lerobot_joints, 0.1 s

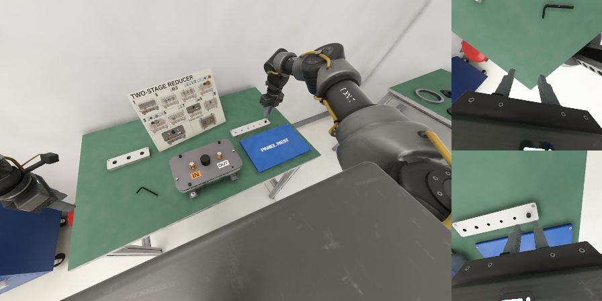R joints 90 33 -128 41 -63 28 -75, 630 -495 87, 0 0 -100, 1 -100 0, 25. L joints 114 56 -123 122 -72 5 95, 430 380 193, 0 -1 -100, -85 -53 0, 48. Torso joints 801. Base. Camera 117 -27 665, 52 -22 -82, -38 -92 0
{"right_j1.pos": 89.8, "right_j2.pos": 32.5, "right_j3.pos": -127.9, "right_j4.pos": 41.3, "right_j5.pos": -62.8, "right_j6.pos": 27.8, "right_j7.pos": -75.3, "right_grip.pos": 22, "left_j1.pos": 114.0, "left_j2.pos": 55.9, "left_j3.pos": -122.6, "left_j4.pos": 121.9, "left_j5.pos": -72.3, "left_j6.pos": 4.9, "left_j7.pos": 94.9, "left_grip.pos": 43, "t1.pos": 800.5, "forward.pos": 0.0, "left.pos": 0.0, "turn_left.pos": 0.0}

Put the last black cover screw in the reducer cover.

{"right_j1.pos": 88.4, "right_j2.pos": 32.4, "right_j3.pos": -125.8, "right_j4.pos": 38.8, "right_j5.pos": -63.8, "right_j6.pos": 26.8, "right_j7.pos": -79.0, "right_grip.pos": 23, "left_j1.pos": 113.5, "left_j2.pos": 55.9, "left_j3.pos": -122.8, "left_j4.pos": 121.7, "left_j5.pos": -72.0, "left_j6.pos": 4.6, "left_j7.pos": 94.8, "left_grip.pos": 43, "t1.pos": 802.8, "forward.pos": 0.0, "left.pos": 0.0, "turn_left.pos": 0.0}
